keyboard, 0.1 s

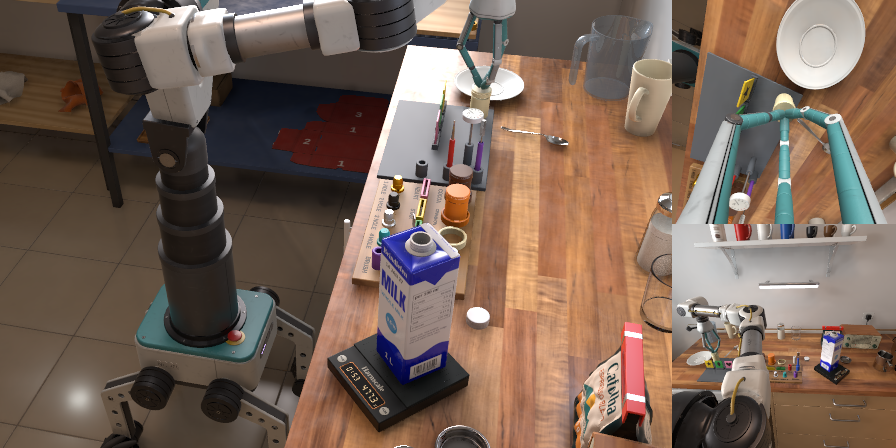R 291 775 1394, 0 100 -1, 95 0 -30, 0, tips 0 -4 200, 5 4 200, -5 4 200. Base. Camera 1770, 0 63 77, 100 0 0

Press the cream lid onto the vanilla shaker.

> f2
